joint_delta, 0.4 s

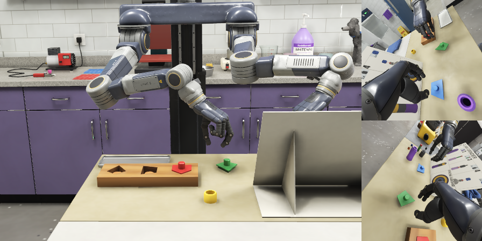R joints 18 62 -73 84 67 -66 -14, 488 62 901, 0 -1 -100, 32 95 -1, 33, tips 15 23 125, 24 71 126, 6 71 125, -10 40 66, -21 39 59. L joints -4 77 82 65 -44 -114 -122, 535 325 927, 0 0 -100, -35 94 0, 33, tips 15 -23 124, 24 -71 125, 6 -71 125, -10 -40 66, -21 -39 60. Torso joints 567. Base. Camera 1757 -85 1324, -96 3 -27, 3 100 -2

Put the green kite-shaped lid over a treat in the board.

R405526526342689440132501t500500500i500500500m500500500r500500500l500500500 L500500500500500500500501t500500500i500500500m500500500r500500500l500500499 B500500500
